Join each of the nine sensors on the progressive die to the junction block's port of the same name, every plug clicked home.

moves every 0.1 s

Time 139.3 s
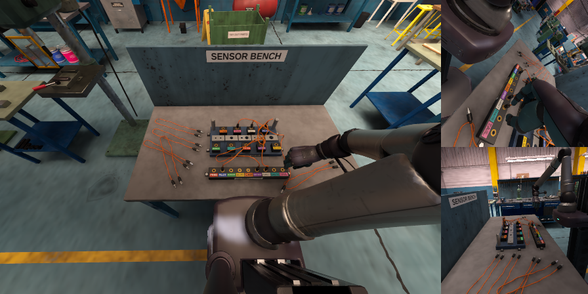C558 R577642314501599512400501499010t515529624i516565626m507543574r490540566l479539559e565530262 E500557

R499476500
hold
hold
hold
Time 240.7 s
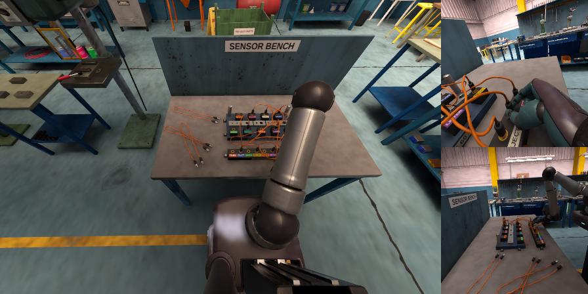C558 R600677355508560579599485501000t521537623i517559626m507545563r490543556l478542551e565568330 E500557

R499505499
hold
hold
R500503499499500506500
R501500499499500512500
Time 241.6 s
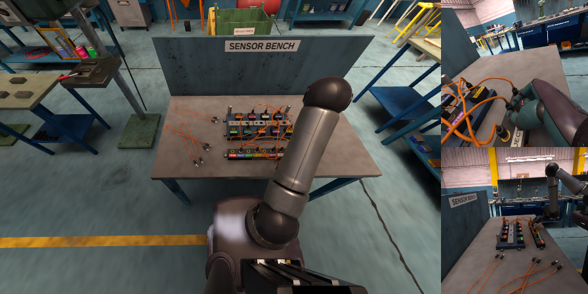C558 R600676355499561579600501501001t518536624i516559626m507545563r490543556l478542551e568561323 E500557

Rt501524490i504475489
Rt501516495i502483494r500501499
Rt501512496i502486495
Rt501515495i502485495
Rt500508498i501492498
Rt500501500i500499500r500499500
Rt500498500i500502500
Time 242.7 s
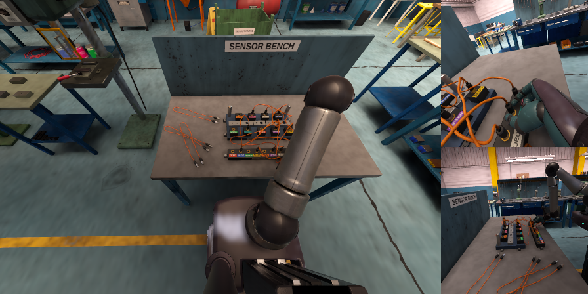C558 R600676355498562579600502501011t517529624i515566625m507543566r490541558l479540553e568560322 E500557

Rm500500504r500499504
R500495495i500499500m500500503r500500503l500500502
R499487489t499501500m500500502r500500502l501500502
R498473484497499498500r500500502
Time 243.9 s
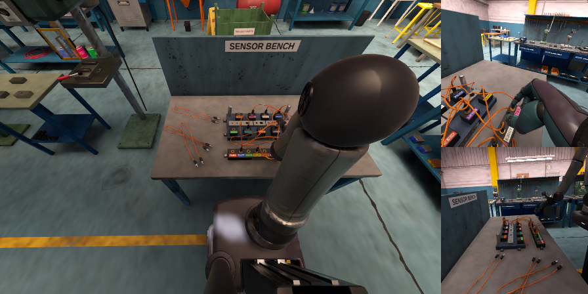C558 R584642349510583555598482511010t515529624i515565626m506543574r490540566l479539560e539529281 E500557

R441488501484498491500
R435495500482499490500
R432498500481499490500
R429500500480500490500
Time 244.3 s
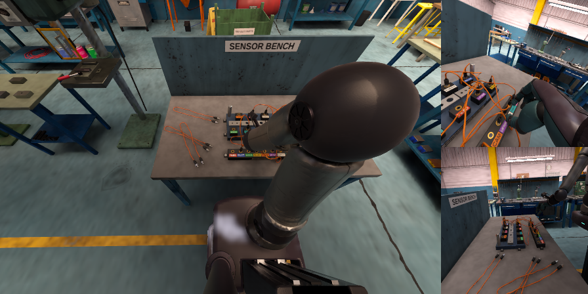C558 R563640349519590539595473517010t515529624i515565626m506543574r490540566l479539560e534528275 E500557

R429501500481500491500
R429501500481501492500
R429501500481501493500
R429501501480501494500
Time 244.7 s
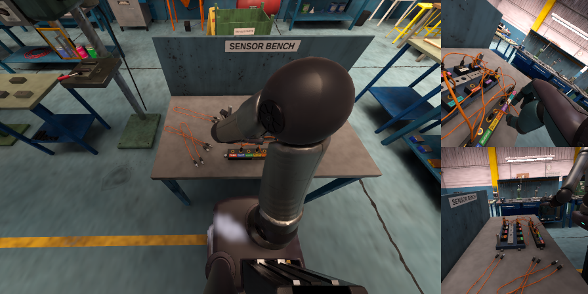C558 R539640349528594518592468523010t515529624i515565626m506543574r490540566l479539560e527530282 E500557

R429501501480501496500e468516528
R430501501480501497500
R431500501480500498500
R431500501480500498500
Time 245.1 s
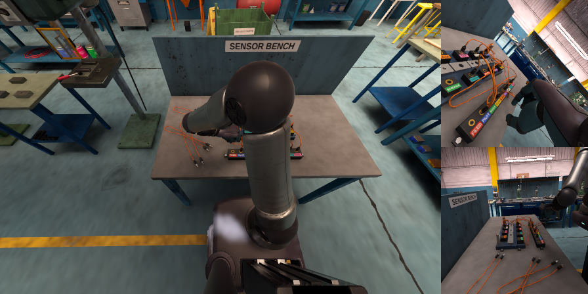C558 R515641349532595496591471529010t515529624i515565626m506543574r490540566l479539560e516536292 E500557

R431501501480500499500
R431504502479500500500
R434511502479499501500
R438522502478498501500
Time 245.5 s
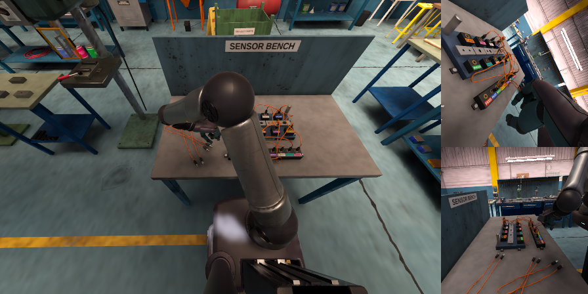C558 R492643349533591473591478536010t515529624i515565626m506543574r490540566l479539560e506546302 E500557

R446536501478498501500e463550534
R457549501478498502500e465556534
R469559501478497502500e470559533
R478563501478497502500e477561532
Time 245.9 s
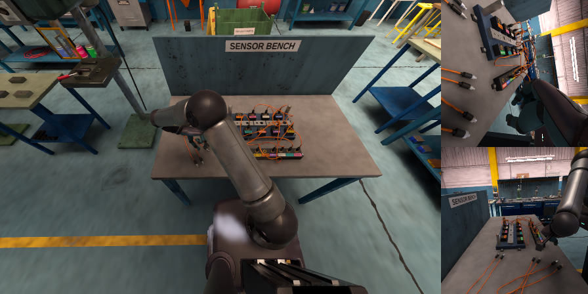C558 R477659348533581452590489543010t515529624i515565626m506543574r490540566l479539560e494563314 E500557

R486561501480496502500e482559529
R490553501483497502500e486554523
R494543500489498502500
R497532499494499501500
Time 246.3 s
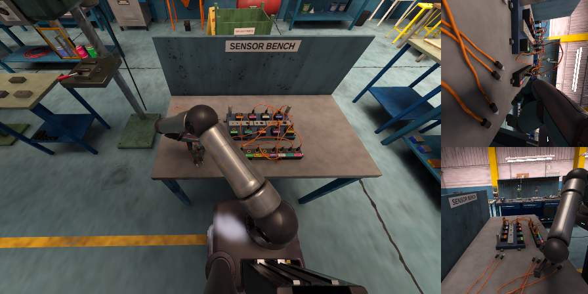C558 R474676348533571438588499547010t515529624i515565626m506543574r490540566l479539560e489582322 E500557

R499521499
R500511499
hold
hold
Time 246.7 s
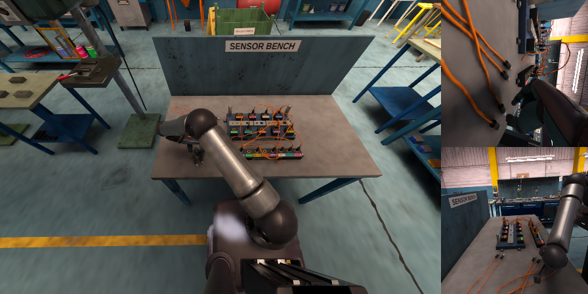C558 R473680348534570437588500547010t515529624i515565626m506543574r490540566l479539560e488587323 E500557

hold
R503504497
R504509495
R505514493
R505515494
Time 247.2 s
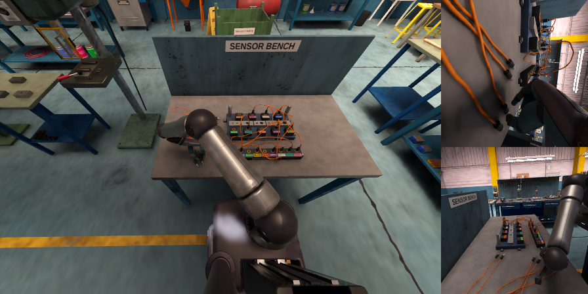C558 R474683347534571438588500547010t515529624i515565626m506543574r490540566l479539560e488587324 E500557

R504514495
R503511496
hold
hold
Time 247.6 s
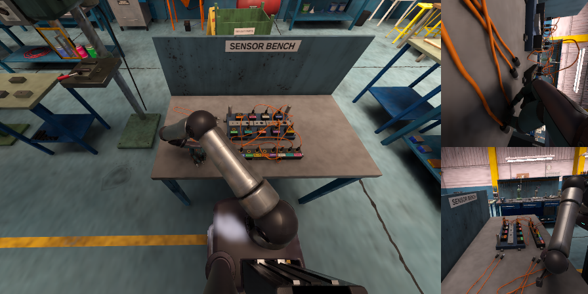C558 R475687346534571438588500547010t515529624i515565626m506543574r490540566l479539560e487589324 E500557

R501500499
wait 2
Rt501504501i501494500
hold
Ri501493500
Rt500506500i501492500
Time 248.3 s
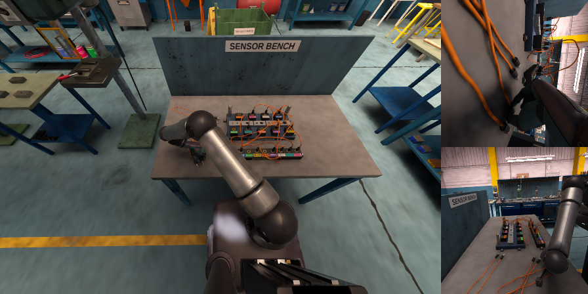C558 R475687346534570438588500547006t515532625i515562626m506544574r490540566l479539560e487589324 E500557

Rt500507499i501492499
Rt500503499
Rt501508497i502489496m500500499r500500499l500500499
Rt502514495i503483494m500500497r500500497l501500497
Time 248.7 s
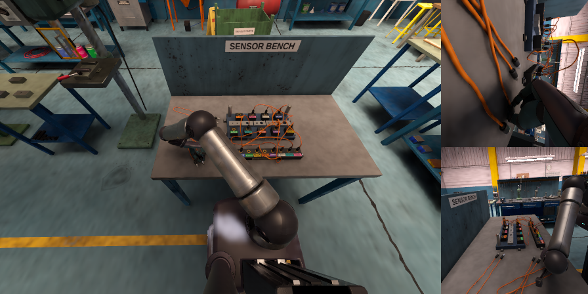C558 R475687346534570438588500547003t514533625i515560627m506544574r490540566l479539560e487590324 E500557

Rt503519493i504480492
Rm500500497r500500497l501501497
Ri503480492m500500497r500500497l501500497
Rt502517494m500500497r500500497l500500498
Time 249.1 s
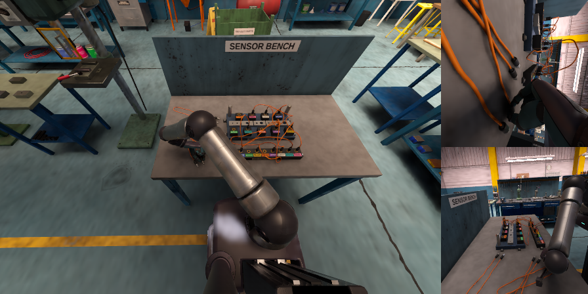C558 R475687346534570438588499547001t515535624i516559626m506544570r490540562l479540556e487590325 E500557

Rm500500497r500500497l500500498
Rt502516495i503482493m500500497r500500497l500500498
R500500499t503517494i504480492m500500497l500501498
Rm500500497r500501498l500501498
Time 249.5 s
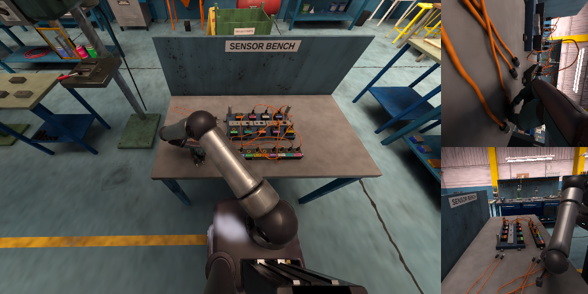C558 R475687346534570437588499547002t515535624i516559626m506544566r491540558l479540553e487590324 E500557

R500498499m500500497
R500496499t502518494r499501499l500501499
R500493499
R501489499m500501499r499501499l500501499
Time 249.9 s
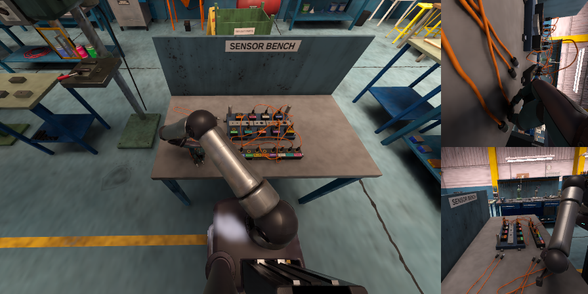C558 R475685346534570438588500547001t514535624i519558626m506544564r490541557l478541551e488589324 E500557

R501486499t503513496i500486494m500501499
R501485499t503508498i498490497r500501499
R501488499i499490497r500501499
Rr500501500
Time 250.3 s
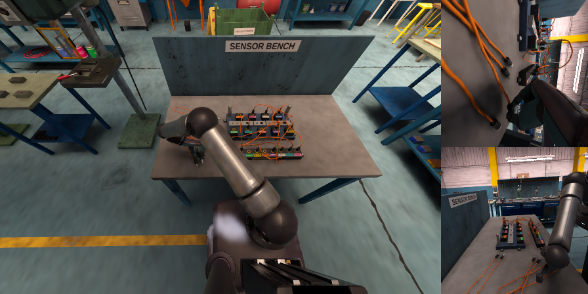C558 R475681346534571438588500547003t516534625i516559626m506545563r490542556l478542551e489585324 E500557

hold
hold
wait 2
R502489500501500501500e500491496
R503477500503501502500e504480494
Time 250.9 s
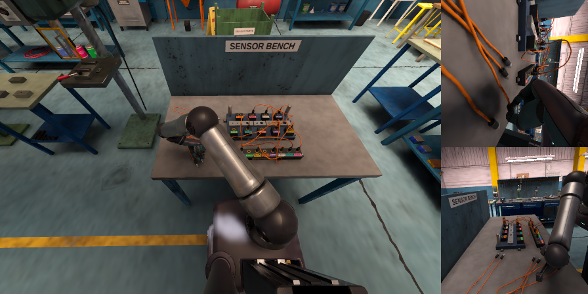C558 R475680346533571438588500547003t516533625i516558626m506545563r490543556l478542551e489585323 E500557

R505464502508502504500e510464489
R507457503513504506500e517453485
R510451504518506507500
R512447504520507508500
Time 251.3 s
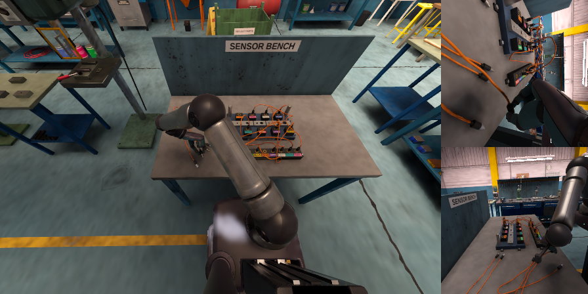C558 R477666348525582448590499543003t516533625i516558626m506545563r490543556l478542551e494570319 E500557

R513445505521507508500
R514445507522507508500
R517447510522507508500
R522451514522507507500e527459467
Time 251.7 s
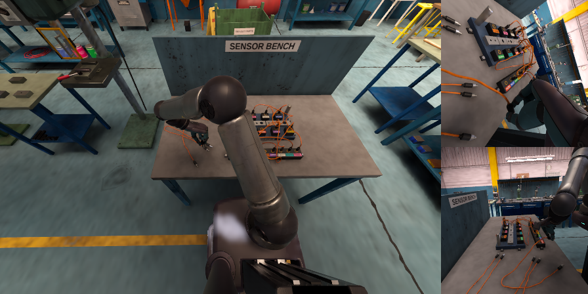C558 R481648352513594469594498535003t516533625i516558626m506545563r490543556l478542551e504552309 E500557

R529459520522507506500
R533467525523506506500
R537477529523506506500
R540486531523506505500t500510497m500500501l500500501
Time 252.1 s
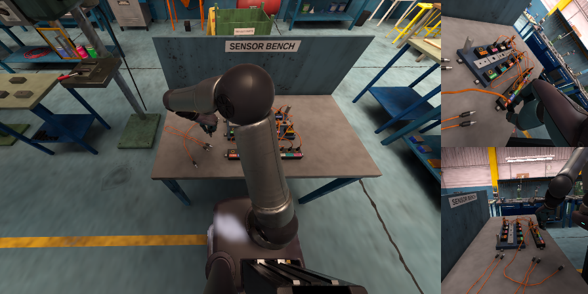C558 R491638362505600494596497527003t516533625i516558626m506545563r490543556l478542551e513541300 E500557

R542493532523507505500
R541497532523507504500
R542499532524506504500
R541501532524506503500t502512497i502488496l501500500
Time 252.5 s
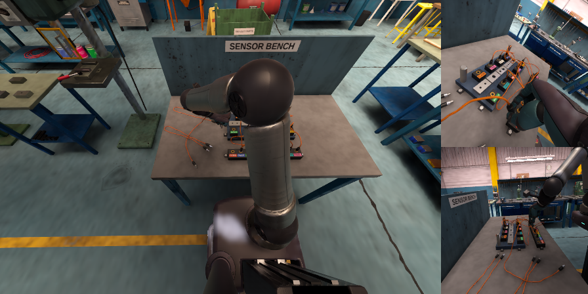C558 R505637374501598521598495518003t515533625i516558626m506545564r490543557l478542552e518538296 E500557

R541506532524506503500t502513496i502487495m500500499
R540512531524506502500t502515495i503485494
R536522528524506501500t502517495i503484494r500501499l500500499e486510511
R530532523524506501500t502519494i503482494
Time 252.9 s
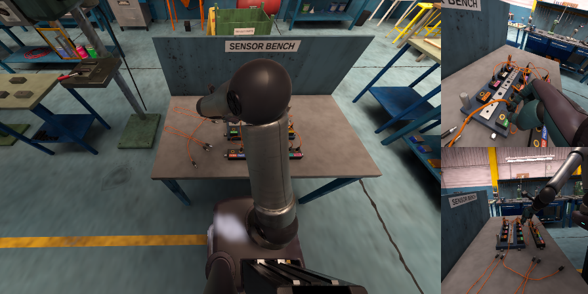C558 R516641385501590544599494511003t515534625i516558626m506545563r490543557l478542551e517538298 E500557

R521541515523505501500t503519493i503482493
R514546508522505501500
R508545504518504500500t502519493i502480492
R505540502514503500500
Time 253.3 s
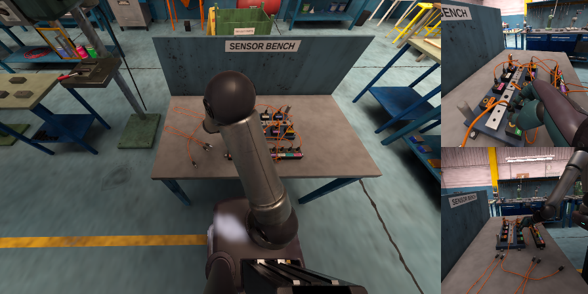C558 R522655390503576565600493503002t514534624i517558626m506545563r490543556l478542551e507547305 E500557

R504532500t502514496i501485495
R503525499t502510498i502490497
R502514499
Rm500500501l501500501
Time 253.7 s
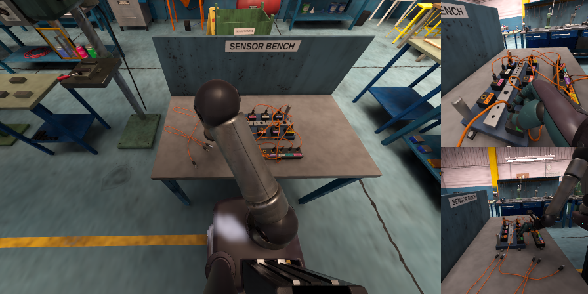C558 R523664390504572570600492501003t513533625i516558626m506545563r490543556l478542551e501554310 E500557

R501501499i502489497r500499500
hold
hold
hold
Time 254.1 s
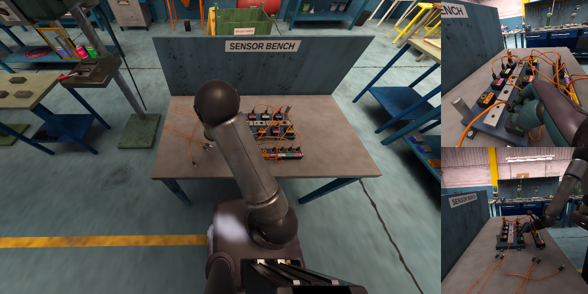C558 R523664390504572570600492501003t513533625i517558627m506545563r490542556l478542551e500555310 E500557

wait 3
R502500499502500503500
R503501498503500506500
R503501498504500509500
R503501499504500509500e501497497
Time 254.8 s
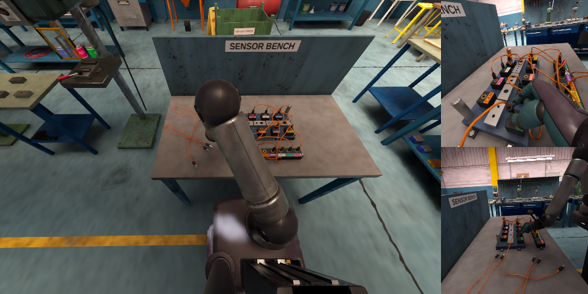C558 R523665390501570571600498501003t513533625i517558627m506545563r490542556l478542551e501554310 E500557

R502501499504500510500
R502502499503500509500
hold
R502500499501500503500
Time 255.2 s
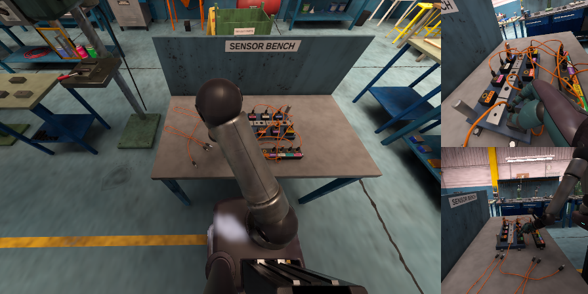C558 R523665390494567574600508501003t513533625i517558627m506545563r490542556l478542551e502553309 E500557

hold
hold
hold
R501500499500500501500
hold
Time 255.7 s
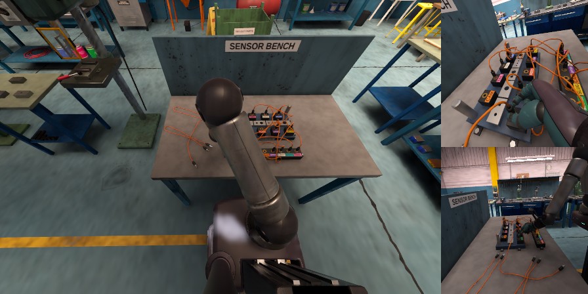C558 R523665390493567574600509501003t513533625i517558627m506545563r490542556l478542551e502553309 E500557

R501502499
R501502498
R501503499
R501503499
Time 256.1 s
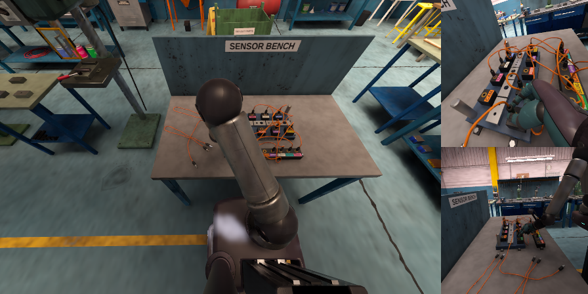C558 R523666390493567574600509501003t513533625i517558627m506545563r490542556l478542551e501554310 E500557

R501503499501500500500
R501503499501500498500
R500504499500500497500t502514496i501487495
R500504499500500497500t502516495i502485494r500501500
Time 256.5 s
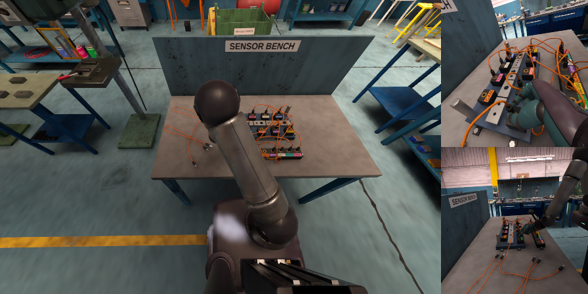C558 R523667391495566575600507501003t515533625i516557626m506545563r490543556l478542551e500555310 E500557

R501504499500500498500t502517495i502483494m500500499
Rt502519494i503482494
Rt502521493i503481493
Rt502522493i503480492l500500499
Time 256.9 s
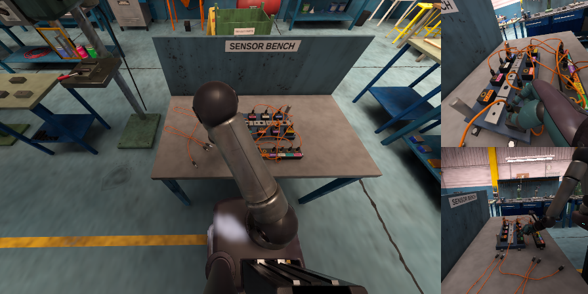C558 R523668390495566575600506501003t516533625i519557627m506545562r490543556l478542551e500556311 E500557

Ri501480491
hold
hold
hold
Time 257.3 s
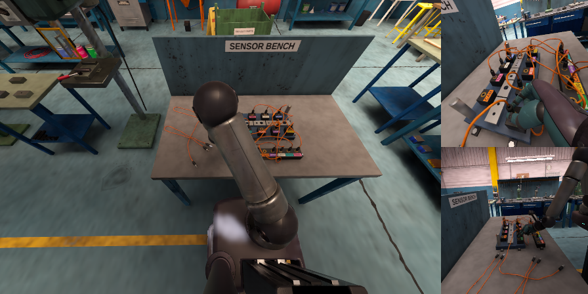C558 R523668390495566575600506501003t515533625i516557626m506545562r490543556l478542551e499556311 E500557

R499503499500500497500
R498505499500500494500t503530488i505473487
R497507499500500492500t503532486i505470485
R498508499499500492500t503533486i506470485
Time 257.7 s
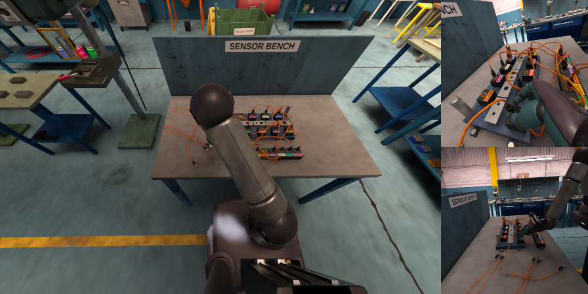C558 R523668391500566575600499501002t516534625i517556626m506545562r490543556l478542551e498558311 E500557

R498509498499500492500
R499509499499500493500
R500507499500500495500
R500507499
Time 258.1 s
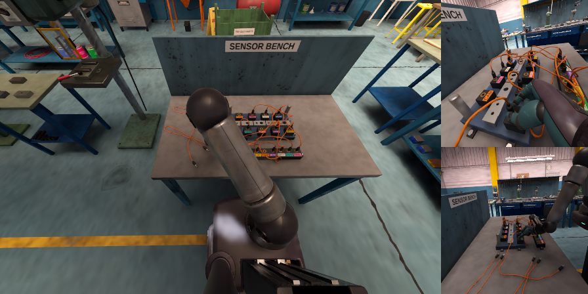C558 R523669391505566575600492501002t517534625i516557626m506545562r490543556l478542551e495561313 E500557

hold
hold
hold
R501503499499500505500
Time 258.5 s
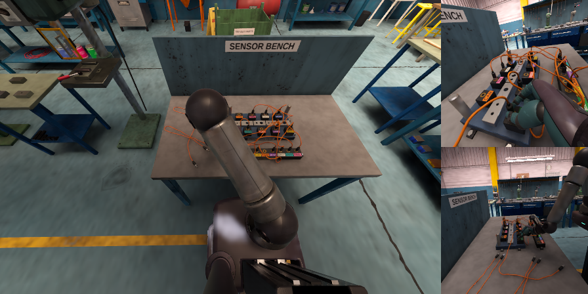C558 R523669391505565575600491501002t517534625i516557626m506545562r490543556l478542551e494561313 E500557

R502500499499500510500
R503498499499500512500
R503497499499500511500
R503498498499500508500
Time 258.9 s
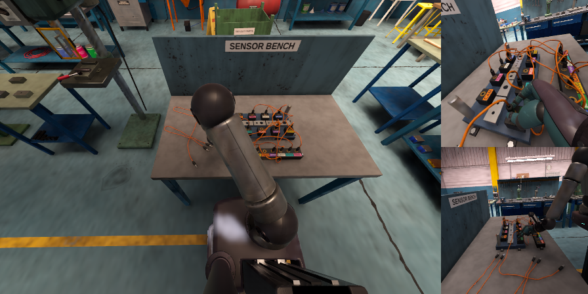C558 R523669390498566575600502501002t515534625i516557626m506545562r490543556l478542551e498558311 E500557

R502498498t503529488i506472487r500500499
Rt503525490i505475489
Rt503528489i505473488
Rt504531487i506470486
Rt504532486i506469485
Rt503529488i505472487m500500501r500500501l500500501
Rt502516494i502486494m500500504r500499502
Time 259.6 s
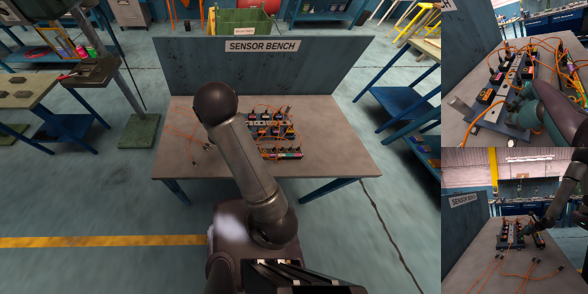C558 R523669390495567574600506501002t514534625i516557626m506545563r490543556l478542551e499556311 E500557

Rt501501498i500502498m500499509r500498505l501498504
Rt501496499i499508499m500499506r500497508l501498505
Rt501495499i499508499r500498507
Ri499508500m500500502l500499503
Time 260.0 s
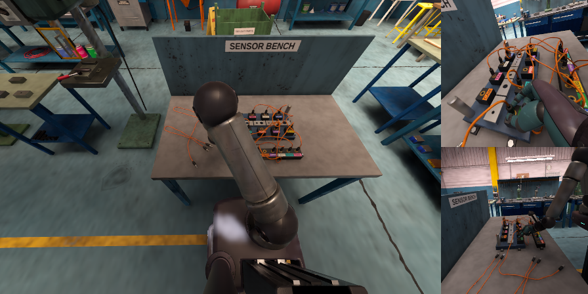C558 R523669390495567574600506501008t515530624i515563625m507544570r490540563l479540556e500556311 E500557

R501499500t500498500i500503500r500500502
Rm500500502r500500502l500500502
R501495496m500500502
R501487489t500501500i500499500m500500502l500500502
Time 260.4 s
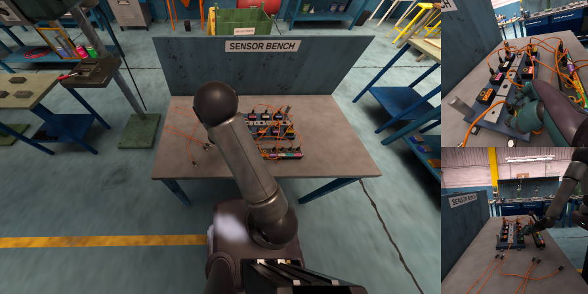C558 R523669390495567574600506501012t515528624i515566625m507544572r490540566l478539558e500556311 E500557

R501476484497498500500
R500468484492495500500m500500501
R498462487487492499500
R496459492483490498500
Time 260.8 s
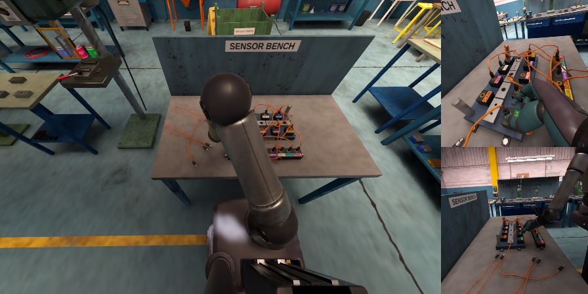C558 R523659385493572569600506505010t515529624i516565625m507543574r490540566l478539559e507546304 E500557

R492459494481488497500
R488459496480488497500
R482463496479487496500
R476468495479487496500
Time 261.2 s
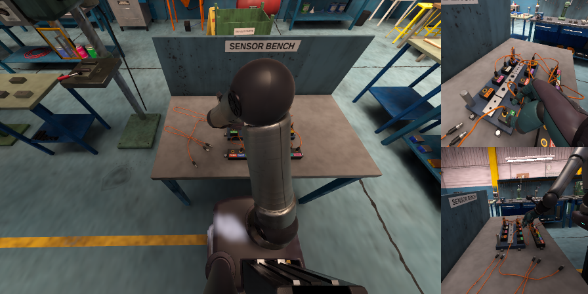C558 R518646383488586550599505516010t515529624i516565625m507543574r490540566l478539559e519537296 E500557

R470476494479487495500
R466482492479487494500
R462488491479487493500e495504507
R461492490480487492500
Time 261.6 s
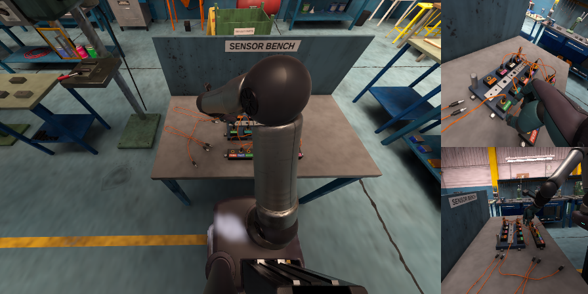C558 R507640380488596526595504530010t515529624i516565625m507543574r490540566l478539559e522536295 E500557

R460496490480488492500
R461499490481488491500
R460503491481488491500
R461508491481488491500
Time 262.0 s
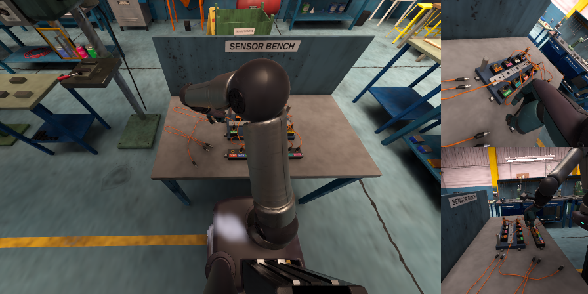C558 R494640376496600502591502542010t515529624i516565625m507543574r490540566l478539559e517540301 E500557

R462513492481488490500
R465519492482488489500
R468525493483488488500
R473530493483488488500
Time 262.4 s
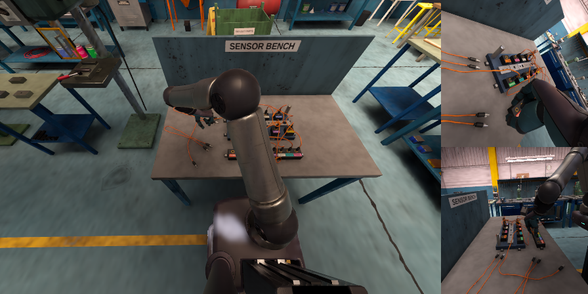C558 R482645373510598481584502554010t515529624i516565625m507543574r490540566l478539559e509550310 E500557

R478535495483489487500e466542523
R483538496484489487500
R485540497484488486500
R488541497485488486500
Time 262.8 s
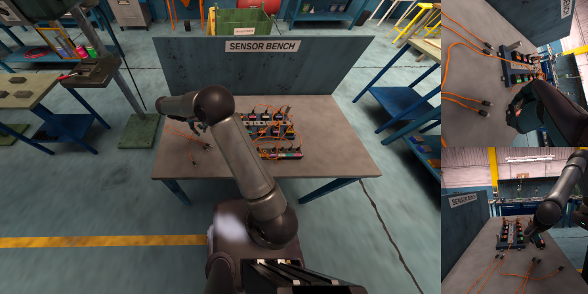C558 R476657371528589465576501565010t515529624i516565625m507543574r490540566l478539559e498564317 E500557

R489540497486489486500
R491538497487490486500
R492535497489491488500
R494532498491492489500
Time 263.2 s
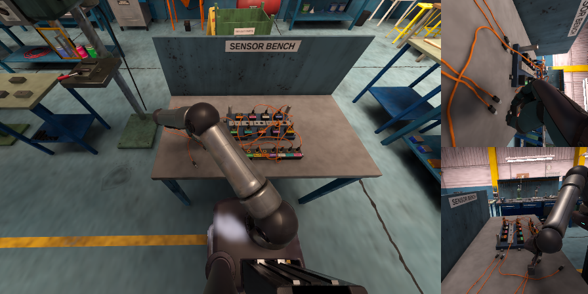C558 R473670370547577456568500573010t515529624i516565625m507543574r490540566l478539559e489581322 E500557

R496528498494494493500
R498525499497497496500
R500519499
hold
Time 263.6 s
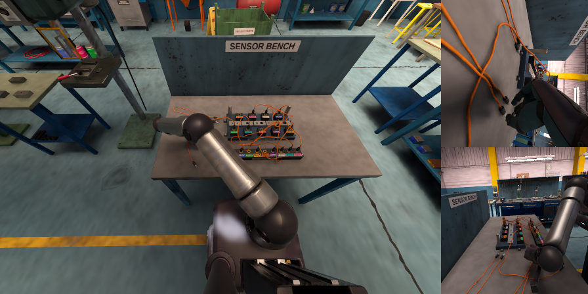C558 R472679370554571454564500577010t515529624i516565625m507543574r490540566l478539559e485592323 E500557

hold
hold
hold
R502504499
R503509498e496506498
